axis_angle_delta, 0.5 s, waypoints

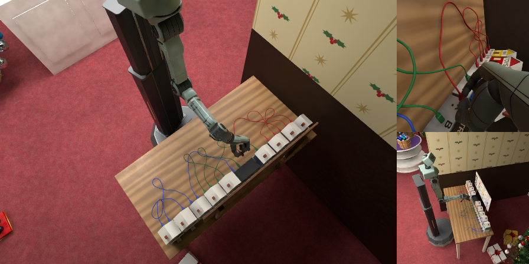R 592 -84 80, 60 -35 -72, 26 94 -23, 1, tips 21 42 128, 24 68 131, 8 54 75, -13 52 67. Base. Camera 691 -550 1485, -26 28 -92, 80 60 -4

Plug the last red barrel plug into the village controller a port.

position: 0.0 -0.2 -2.6; rotation: -0.07 0.10 -0.99 0.3; gripper: 0.0; thumb: 0.2 0.8 -0.4; index: 0.1 -0.8 -0.5; middle: 0.0 0.0 0.0; ring: 0.0 0.0 0.0
base: 0.0 0.0 0.0
